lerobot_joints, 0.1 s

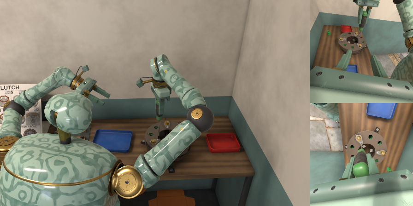R joints 154 42 -109 93 -101 128 -121, 504 -238 271, 0 0 -100, 82 57 0, 29. L joints 100 38 -52 110 -84 71 143, 489 11 286, 0 -91 -42, -100 0 0, 52. Torso joints 171. Base. Camera -514 -491 991, 81 22 -55, 27 -96 2
{"right_j1.pos": 154.2, "right_j2.pos": 42.1, "right_j3.pos": -109.5, "right_j4.pos": 93.0, "right_j5.pos": -101.0, "right_j6.pos": 127.8, "right_j7.pos": -121.5, "right_grip.pos": 26, "left_j1.pos": 100.1, "left_j2.pos": 38.5, "left_j3.pos": -52.2, "left_j4.pos": 109.9, "left_j5.pos": -84.1, "left_j6.pos": 71.2, "left_j7.pos": 142.5, "left_grip.pos": 48, "t1.pos": 170.8, "forward.pos": 0.0, "left.pos": 0.0, "turn_left.pos": 0.0}

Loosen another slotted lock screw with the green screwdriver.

{"right_j1.pos": 153.1, "right_j2.pos": 42.1, "right_j3.pos": -107.9, "right_j4.pos": 92.7, "right_j5.pos": -102.4, "right_j6.pos": 128.9, "right_j7.pos": -96.7, "right_grip.pos": 17, "left_j1.pos": 100.0, "left_j2.pos": 38.4, "left_j3.pos": -52.3, "left_j4.pos": 109.8, "left_j5.pos": -84.1, "left_j6.pos": 71.2, "left_j7.pos": 142.5, "left_grip.pos": 48, "t1.pos": 171.0, "forward.pos": -0.1, "left.pos": -0.1, "turn_left.pos": 0.0}
